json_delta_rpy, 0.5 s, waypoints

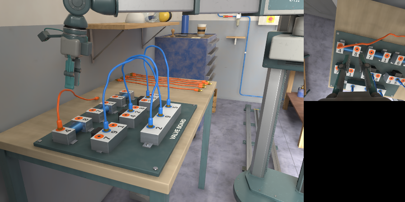R 793 -547 173, 8 -15 -98, -87 -50 0, 25. Base. Camera 1192 42 355, -76 -55 -34, -59 81 0

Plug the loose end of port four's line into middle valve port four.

{"arm": {"position": {"x": -66.1, "y": -56.5, "z": -24.5}, "rotation": {"roll": 14.2, "pitch": 7.9, "yaw": 34.0}}, "base": {"forward": -0.1, "left": 0.0, "turn_left": 0.0}}
